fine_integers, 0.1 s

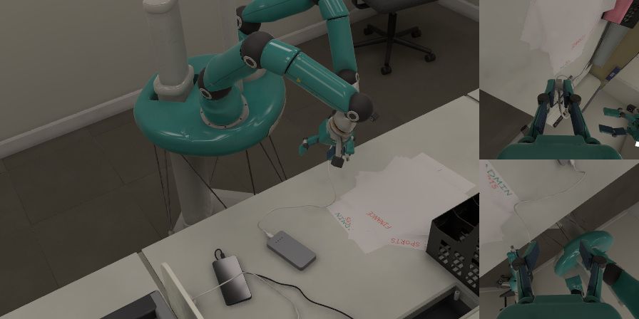R 400 -399 238, -47 23 -85, -86 -33 39, 72. L 472 -211 102, 12 -80 -59, 45 -49 75, 14. Camera 581 -1623 1276, -24 72 -65, 97 25 -8
39987,-39928,23821,23372,-17561,-8102,7186,47166,-21123,10197,21310,5769,-1230,1432

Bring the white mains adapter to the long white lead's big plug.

36887,-44299,23986,22250,-17718,-6590,7187,47181,-21124,10195,21307,5775,-1215,0
